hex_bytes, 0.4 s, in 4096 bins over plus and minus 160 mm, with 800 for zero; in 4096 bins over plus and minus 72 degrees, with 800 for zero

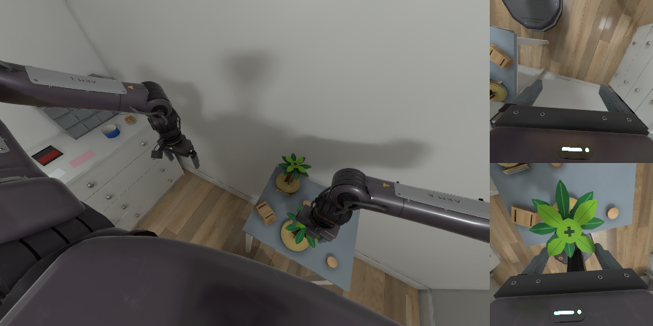R 222 606 154, 0 100 -1, 80 0 -60, 87. L -247 526 401, 0 100 0, -95 0 32, 110. Base. Camera 844, 0 80 60, 100 0 0

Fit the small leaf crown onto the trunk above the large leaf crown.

8017A086D8008077EC4D78047F67FB800800800000800800800
